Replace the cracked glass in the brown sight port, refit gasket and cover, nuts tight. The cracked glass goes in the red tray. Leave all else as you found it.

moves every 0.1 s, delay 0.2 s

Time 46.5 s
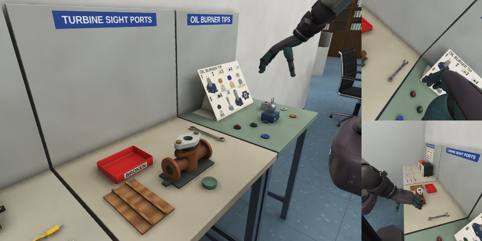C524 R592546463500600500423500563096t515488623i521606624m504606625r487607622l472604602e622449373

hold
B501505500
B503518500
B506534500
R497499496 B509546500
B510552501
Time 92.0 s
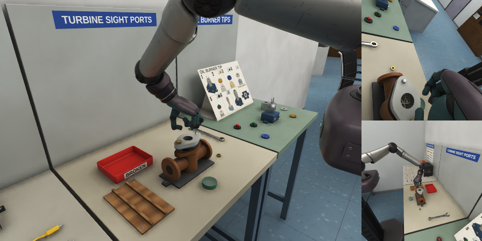C524 R503586416500600501600500500014t517526607i517568608m507543574r490540566l478539560e513488346

R496519496
R501515500
R501510500
hold
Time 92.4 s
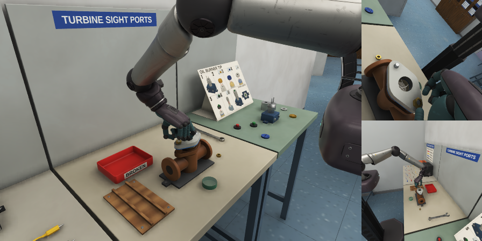C524 R498594412500600501597500476014t517526607i517568608m507543574r490540566l478539560e512496353

hold
hold
hold
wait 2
R502499501
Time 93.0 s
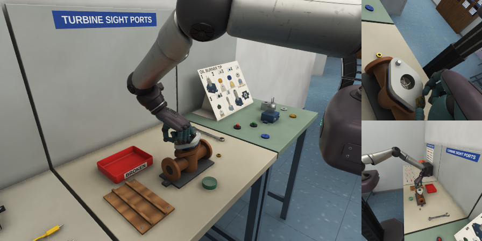C524 R498595412500600500597500477014t517526607i517568608m507543574r490540566l478539560e512497353

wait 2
R502500501t501504500i501495500
hold
Rt500504500i500495500
R502500500500498500500i500495500
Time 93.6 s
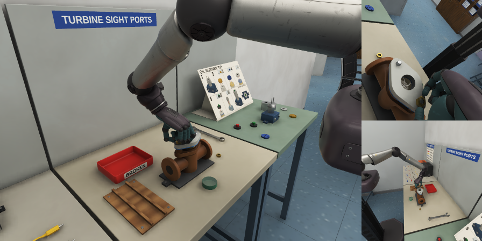C524 R498595412500600500597500477009t518529607i518564608m507543574r490540566l478539560e512497353

R502500500500492500500t500502500i501495500
R502499500500483500500t500502500i500499500
R502499500500472500500t501503497i501496497m500500499r500500499l501500499
R502499500500461500500t501509495i502490494m500500497r500500497l501500497
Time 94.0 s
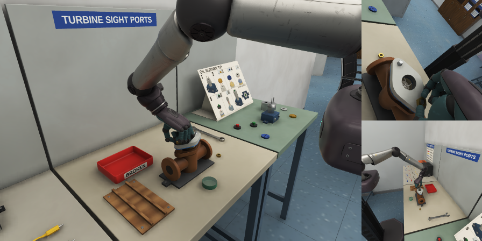C524 R498595413500600500598500482006t518531607i518560608m507543574r490540566l478539560e512497353

R503499501500447500500t501513492i503485491
R503499501500436500500t501513493i503486492m500500497r500500497l501500497e506483447
R503499502501430500500t501515493i502484492m500500497r500500497l501501497
R502499502501428499500m500500497
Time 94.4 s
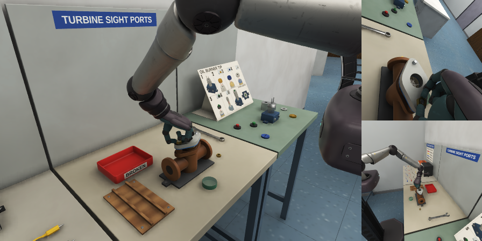C524 R498595413499600500595501532005t518532606i519560607m507543571r490540563l479539557e512494342

R502499503501427499500m500500497r500500497l500500498
R501499503500426499500t502515492m500500497l500500498
R500500503500426500500m500500497r500501497l500500498
R500500502500427500500
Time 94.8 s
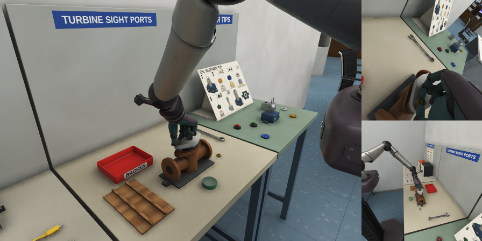C524 R499595413500600500525500597004t517532607i522559608m507544567r490540560l479539554e517481328

R500500502500427501500m500500497r500501498l500501499e512464570
R499500502500427501500
R499500501499427501500e517483583
R498500500499427501500t503515491m500501499r499501499l500501499
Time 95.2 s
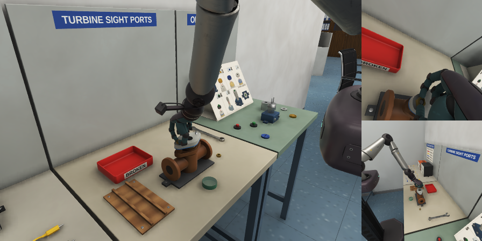C524 R499595414501600501440500580004t517532607i522559608m507544563r490541557l479540552e521468349

R498500500499427501500e516504565
R499500500499427501500
R499500499499427500500e502523537
R500500499499427500500
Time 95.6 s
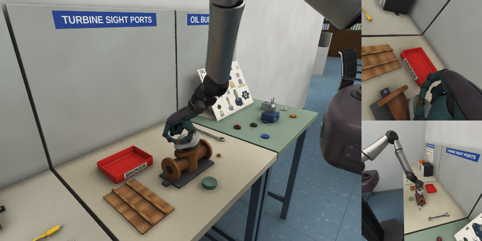C524 R498595414500600501401500515004t518532607i522559609m507545563r490542556l478541551e526466368

R500500498500427500500
R501500498500427500500
R501500498500427499500
R502500498500427499500
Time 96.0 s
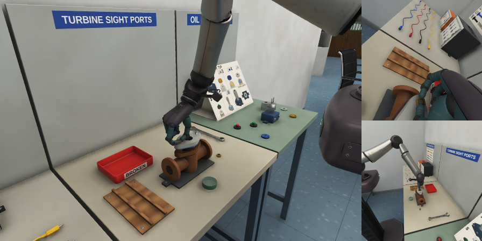C524 R497595414499600500426500433004t518532607i522559609m507545562r490542556l478541551e526474379

R502500498500427499500
R502500498500426500500
R503500499500426500500t504515492i500485490r500501499
R503500499500427500500
